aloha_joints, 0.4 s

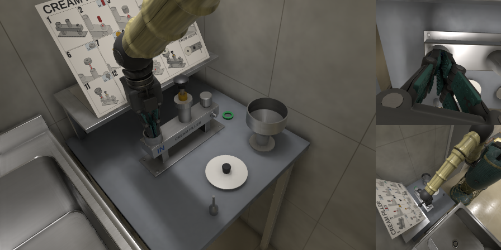R joints 143 -3 -4 93 6 -50 16, 803 -229 149, 0 0 -100, -36 -93 0, 7. Torso joints 540. Camera 341 87 666, 51 -51 -69, -75 -66 -7
[2.493, -0.046, -0.063, 1.622, 0.098, -0.879, 0.287, 0.06, 0.540]

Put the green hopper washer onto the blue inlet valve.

[2.497, -0.044, -0.063, 1.622, 0.098, -0.883, 0.286, 0.23, 0.540]
